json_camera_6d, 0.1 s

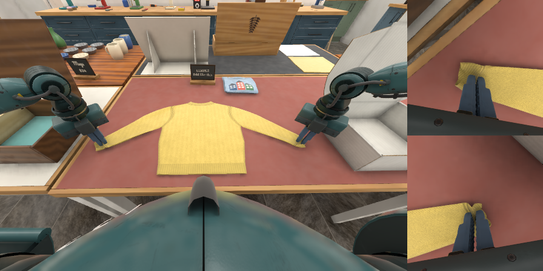R 344 14 475, -1 66 76, 76 49 -42, 6. L -348 19 462, -1 65 76, 76 -49 42, 2. Base. Head 0 49. Camera 381, 0 -66 -75
{"right": {"position": [0.344, 0.014, 0.475], "rotation": [0.649, -0.571, 0.502, 0.761, 0.494, -0.421], "gripper": 0.006}, "left": {"position": [-0.348, 0.019, 0.462], "rotation": [-0.645, -0.584, 0.492, 0.764, -0.486, 0.425], "gripper": 0.002}, "base": [0.000, 0.000, 0.000], "head": [0.000, 0.851]}

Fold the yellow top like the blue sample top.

{"right": {"position": [0.345, 0.016, 0.477], "rotation": [0.649, -0.570, 0.504, 0.761, 0.495, -0.420], "gripper": 0.007}, "left": {"position": [-0.337, 0.008, 0.446], "rotation": [-0.606, -0.617, 0.502, 0.796, -0.456, 0.399], "gripper": 0.002}, "base": [0.000, 0.000, 0.000], "head": [0.000, 0.851]}
